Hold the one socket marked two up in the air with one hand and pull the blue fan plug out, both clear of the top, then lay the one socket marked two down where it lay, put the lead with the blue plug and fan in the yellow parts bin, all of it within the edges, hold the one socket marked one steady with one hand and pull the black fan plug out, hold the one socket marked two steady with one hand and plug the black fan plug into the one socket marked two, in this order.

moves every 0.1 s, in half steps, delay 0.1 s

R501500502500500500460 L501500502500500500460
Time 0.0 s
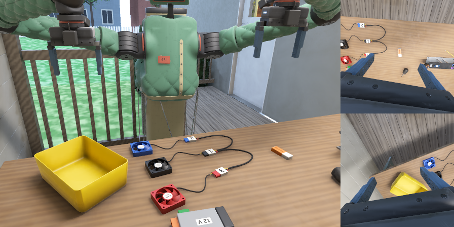C523 R433540418500600500599500513110e336503496 L577525417500600500599500513110e663490508

R507502502500508500460 L497504503498502501460
R517508501500520500460 L493510504497508503460
R528514502500536500460 L487520504493514504460
R536518502500550500471 L480526504489516505475
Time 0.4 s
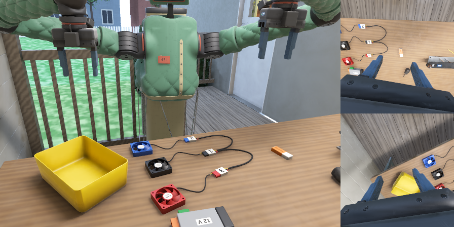C523 R437542418500600500600500498055e337503494 L576528418498600497600502507053e663492508

R542518501499564498500e523486477 L474528505490518507500
R544520500499574498500e524480476 L474530505490522507500
R544520502501580498500e526480476 L474532505490522507500
R544522502502582499500 L474530505488522508500
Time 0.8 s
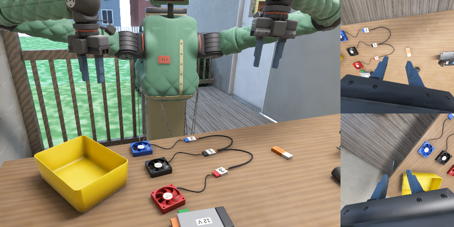C523 R446547418501600501584499446045e342499490 L570534418492599490599507492045e666497508

R544520500502582499500 L473532506488522508500
R544522500501584498500 L473530506490520507500
R544522500501582498500e528484475 L473530506490520507500
R542522502502582499500e533476476 L473530506488522510500
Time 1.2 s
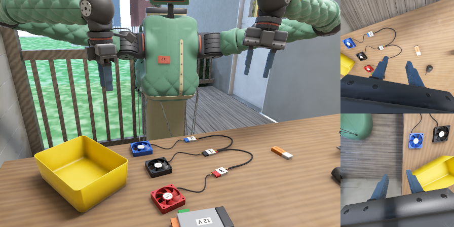C523 R456552418502600501536500407045e348496484 L564541419485597483596510475045e668503508

R542520502502582499500e532484474 L475530507488522508500
R544520500502584499500e532486474 L475532507490520507500
R544520500502582499500e534484474 L473530506490520507500
R544520502504580499500e535482476 L474530505490520507500
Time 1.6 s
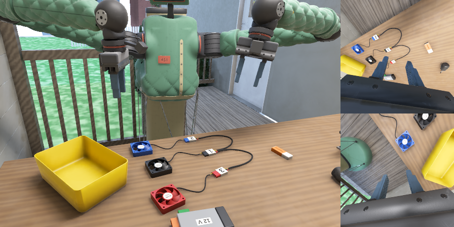C523 R465556418503600501475502403045e354492479 L558548420477595479590513459045e669508508

R544522502504584499500e537480475 L473528508488522508500
R544522500502584499500e538482474 L473530506488522508500
R542520501502582499500e539482476 L473530506490520507500
R544522500504582499500e541482476 L471532508490522507500
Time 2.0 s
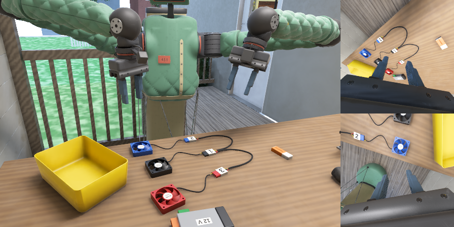C523 R475561417504600502422504437045e362487475 L552555421468591475582513444045e671514508

R544520500504582499500e543482475 L471530508488522508500
R544522502504584501500e543480475 L471530506488520508500
R544522502506584500500e545480477 L473528506490520507500
R542522501506580498500e544480479 L473528508490522507500
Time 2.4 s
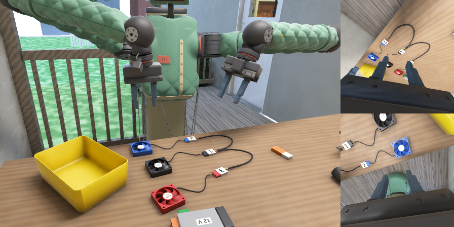C523 R485566417506600503400506496045e372482470 L546561422459587473571512430045e671520508

R542520501504580499500 L473530508490522507500
R542520501504584501500 L471530508488522510500
R542522501506584500500 L471530508488520510500
R542520501506582500500e555476482 L473530508490520507500e498526494
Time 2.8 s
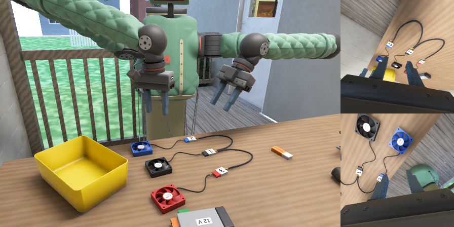C523 R494571417507600503417504555045e381478466 L540568423449582474558510419045e672527507

R544520500506576500500e560474483 L471530506490522507500
R544522502504568501500 L471530506488522508500
R542528502504554501500 L468534505488520508500
R543530504504542499500 L466538504490520507500
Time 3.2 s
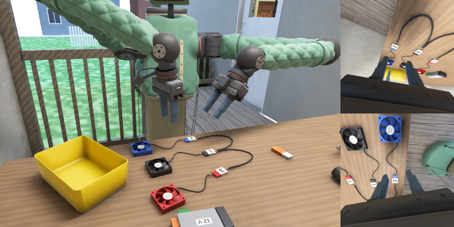C523 R505577417508600503459500591045e393473463 L532576424440577476541504409045e671533505

R541534507502528499500 L464540498491518505500
R540540509500516500500 L465538495491514505500
R532536510500508500500 L472530496493510504500e484520482
R521526509 L480520497497506503500
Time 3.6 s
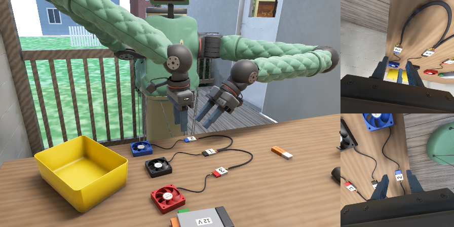C523 R512585418508600503469500595045e403474459 L526583423436574478533500405045e668540501

R512512507 L487510499498504501500
R504504505
hold
hold
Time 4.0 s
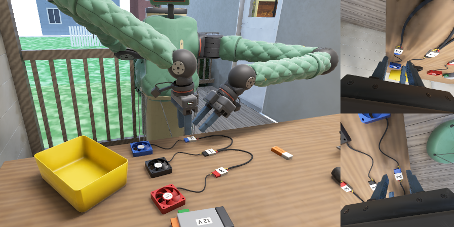C523 R514586419508600503469500595045e405474458 L525585422435573479531500405045e667540500

hold
hold
L499500502
hold
R497500503
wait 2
R501500502 L496502501
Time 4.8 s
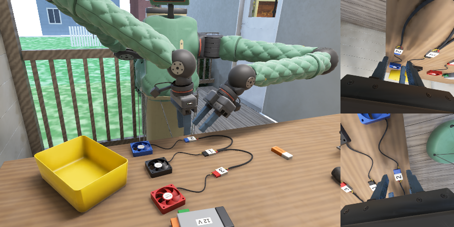C523 R514586419508600503469500595045e404474458 L525585423435573479531500405045e667541500

R502514501 L489512499
R502530501 L480526495
R502538501 L477534494
R502536501 L478536496
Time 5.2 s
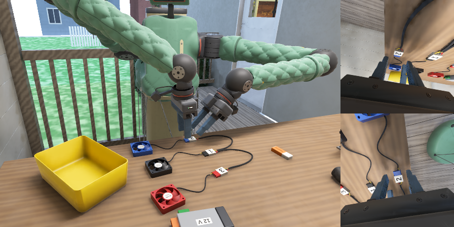C523 R514592419508600503469500595045e406477456 L521590421435573479531500405045e664543498

R501528502 L487530499
R499522502 L496524501
R501512502
L499504502
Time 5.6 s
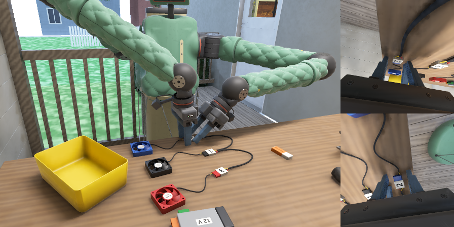C523 R515596419508600503469500595045e407479455 L520595421435573479531500405045e663546497

hold
R499500502499500498460 L499500502500500500460
R499500502499500498460 L498500501500500500460
R499500502500500500460 L498500501500500500461
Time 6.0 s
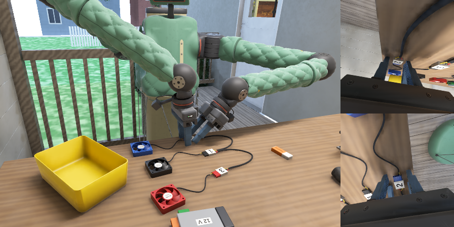C523 R515596419509600503469500595038e407479455 L520595421435573479531500405023e663546497

R500500500500500500462
L501500502
hold
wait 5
R499484502e505490503 L499484502
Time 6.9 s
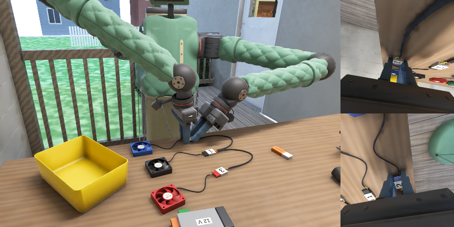C523 R515596419509600503469500595020e407479455 L520595421435573479531500405023e663546497

R498468501e502484508 L499468502
R499454502e496484509 L501454502e499476498
R498452501e493486510 L499452502e499476498
R498454501e494488508 L499454502e499480498
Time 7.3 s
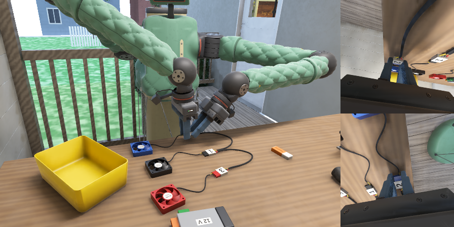C523 R515589419509600503469500595020e406474457 L520588421435573479531500405023e663541497

R498462501 L499462502
R498478501 L501476502
R498494501
R498500501
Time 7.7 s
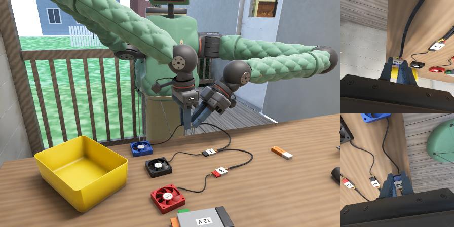C523 R515583419509600503469500595020e404472459 L520581421435573479531500405023e663539497

hold
hold
R492500500499500502500
R485500498499498502500 L499500502501500498500
R482502495499492502500
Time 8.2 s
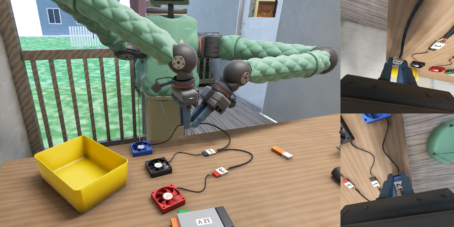C523 R514582419509600503468500595020e404472459 L519581421435573479531500405023e663539496

R479502493499490504500
R482502495497506505500
R485500498497520505500
R487500498499504504500 L512500505
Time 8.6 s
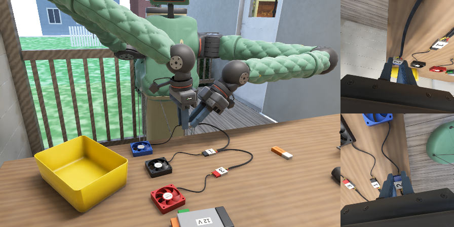C523 R513582419509600502472500596020e403472460 L518581420434573479531500405023e663539496

R488500495499484504500
R488502495499498502500
R487502499497518503500
R487500498497502505500
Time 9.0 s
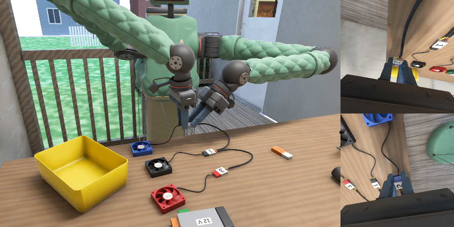C523 R513583419509600502472500596020e403472460 L518581420435573479531500405023e663539496

R488500495499484504500
R488502495499498504500
R487502499499518504500
R492500500499504502500 L510498505501500496500
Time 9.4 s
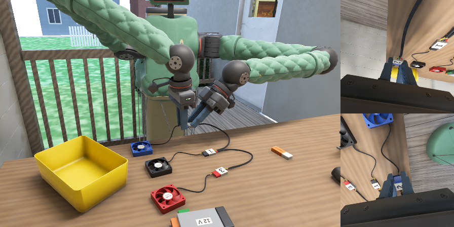C523 R511583418507600502472500596020e403472460 L519581421435574479531500405023e663539496

R498498499498482501500
R498500501500496500500
R497500505500518500500
R499500502500504500500
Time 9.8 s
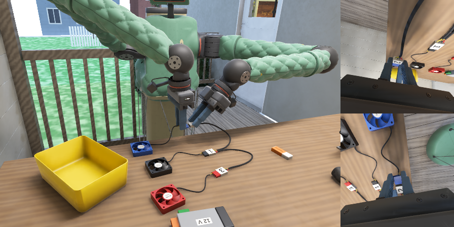C523 R511583418507600502472500596020e402472460 L520581421436574479531500405023e663538496

R500500500500482500500 L499500502
R498502499501488498500 L498502501501500502500
R494500500501506496500 L498500501499500502500
L499498502499500502500
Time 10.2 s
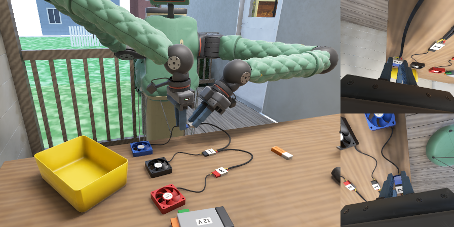C523 R510583417508600503468500595020e401474459 L520581421435574479531500405023e663539496

R497498503500504500500
hold
hold
R501510496 L499512502
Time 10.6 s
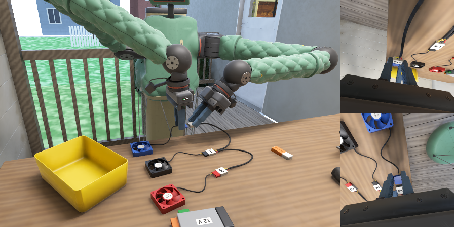C523 R510583418508600503469500595020e400473460 L520581421435573479531500405023e663539497

R503522489 L499524502
R503534482 L500536500
R504542478 L500540500e500518500
R504542478 L499540502e500516500
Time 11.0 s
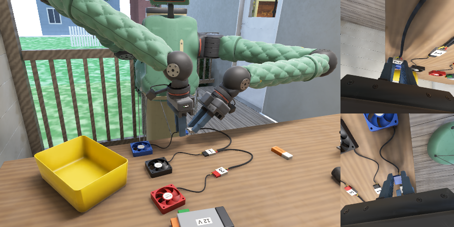C523 R511590413508600503469500595020e403478456 L520588421435573479531501405023e663543497

R503536482 L499536502e495516495
R501528489e514520490 L499526502
R499516496499500498516 L501516502500500500522
R499506502 L501506502
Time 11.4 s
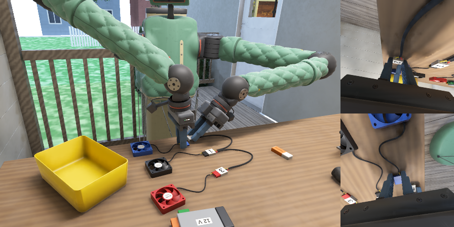C523 R512596410509600503469500595020e405481454 L520594421435573479531501405026e663545497

R499506502 L499506502
L498500501
R499500502
hold
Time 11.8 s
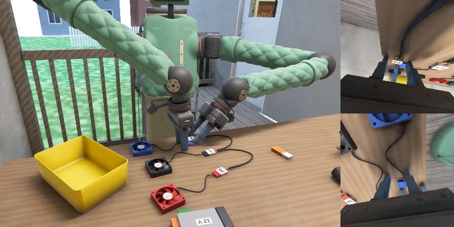C523 R512596411509600503469500595036e405481454 L520595421435573479531501405045e663545497

hold
hold
hold
R496484501 L503488503
R489466499500500500540 L507476502
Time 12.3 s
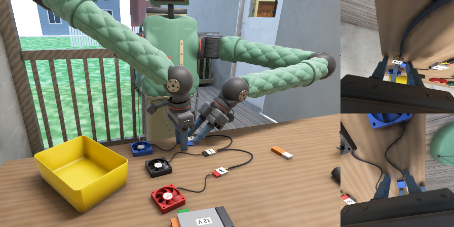C523 R512596411509600503469500595036e405481454 L520595421435573479531501405045e663545497

R472452496500500500540 L515462494
R450450492500500500540 L526460482500496500500
R423466487499500498525e416528520 L540474459500494500500
R408488483e402548520 L548492443500492500500
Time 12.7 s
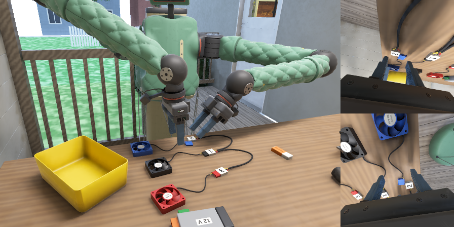C523 R501586409509600503469500595080e392480459 L526587416435573478533500406045e665542499

R403500482501502498500e411544523 L547502439499492498500
R411500486501500498500e415552524 L543502446500492500500
R433498490501500498500e435548519 L533500462500494500500
R457500494 L522500475
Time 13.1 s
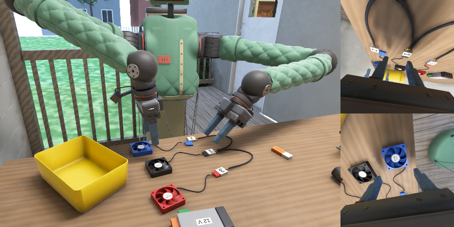C523 R483586405511599503469500595080e374490465 L535587405437573475538501408045e666543500

R479500498 L511498488498498501500
hold
hold
hold
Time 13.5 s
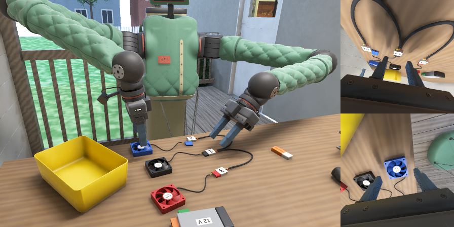C523 R479586404512599504470500595080e372491466 L537587403437573473539500408045e666543500

hold
L501500502
hold
R503500503
hold
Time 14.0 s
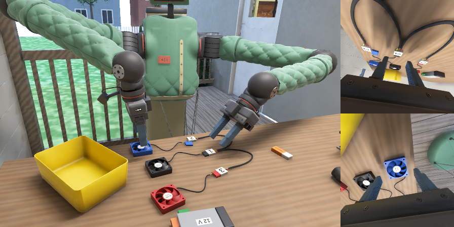C523 R480586404512599504470500595080e372491466 L537587403437573473539500408045e666543500

R501498502
hold
hold
R500514500
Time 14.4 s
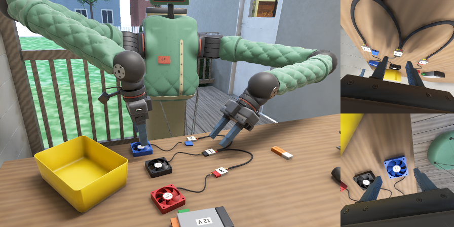C523 R480585404512599504470500595080e372491466 L537587403437573473539500408045e666543500

R500528500
R498534501
R498532501 L501500502
R499530502
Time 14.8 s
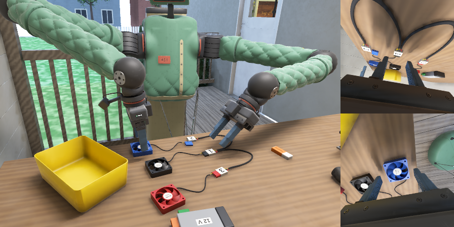C523 R480592404512599504470500595080e372494464 L537587403437573473539500408045e666543500

R501526502
hold
hold
R499500502500500500460
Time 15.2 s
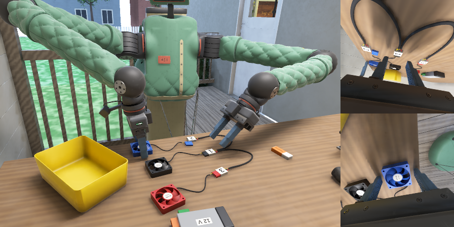C523 R480596404512599504470500595080e373496463 L537587403437573473539500408045e666543500

R499500502500500500460
R501500502500500500460
R501500502499500498460
R501500502499500498490
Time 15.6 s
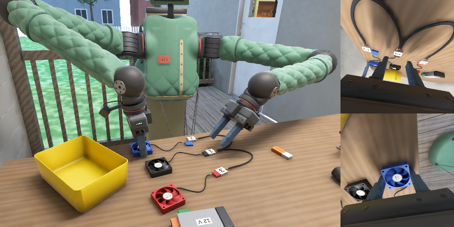C523 R480596404512599504470500595059e373496463 L537587403437573473539500408045e666543500

R499500502500500500490
R501500502500500500490
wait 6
R498500501
hold
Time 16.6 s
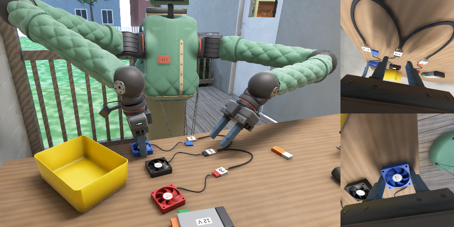C523 R480596404512599504470500595059e372496463 L537587403437573473539500408045e666543500

R499500502
R499500502
hold
R499498502
R501484502500502500500
R501464502500506500500
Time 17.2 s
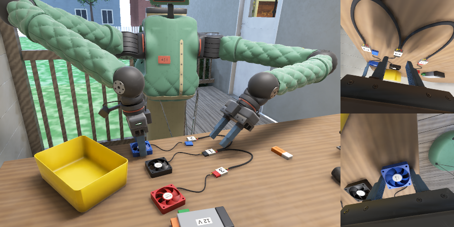C523 R479595404512599504470500595059e372495464 L537587403437573473539500408045e666543500

R501438502498508501500e503472510
R500414500498510501500e501460516
R501400502500512500500e499458519
R499396502502514499500e500458521
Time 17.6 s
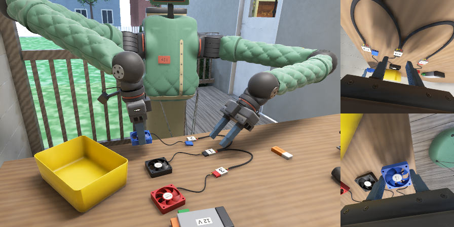C523 R480580404512599502476501597059e371487468 L537587403437573473539500408045e666543500

R499394502500514500500
R501394502500514500500
R500394500500514500500
R495398495501514502500
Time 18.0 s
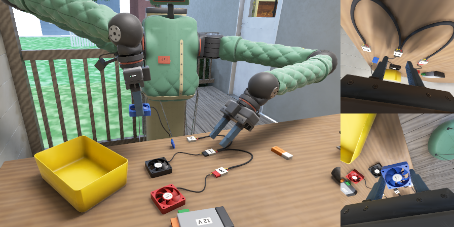C523 R480557404513599501487500599059e370478474 L537587403437573473539500408045e666543500

R480406483501518502500
R467414466500522500500e502472516
R448438448500524500500e499484511
R436466435500524500500e497500503
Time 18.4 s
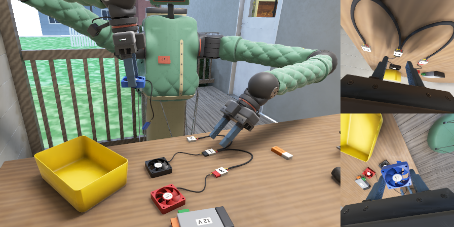C523 R474537398512599500502500600059e369472478 L537587403437573473539500408045e666543500

R429486427500524500500e497510497
R427496425498524501500e500514492
R427500425498524501500e501514489
R427500427498522501500
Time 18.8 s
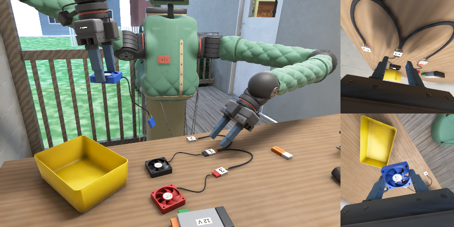C523 R459534382512599498520500598059e368475478 L537587403437573473539500408045e666543500

R430500429498522501500
R438500437498520501500
R453500451501516502500
R471500471501510502500
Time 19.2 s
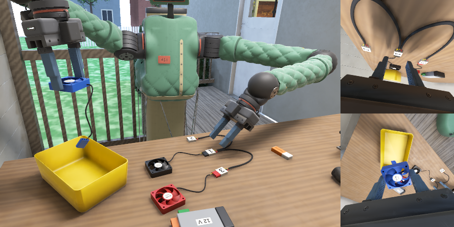C523 R444534367512599496535500594059e369477475 L537587403437573473539500408045e666543500

R485500485
hold
hold
hold
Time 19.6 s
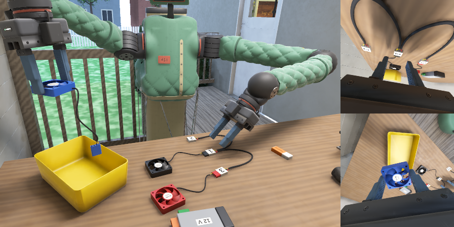C523 R441535364511599496538500593059e369478474 L537587403437573473539500408045e666543500

hold
hold
R501498504
hold
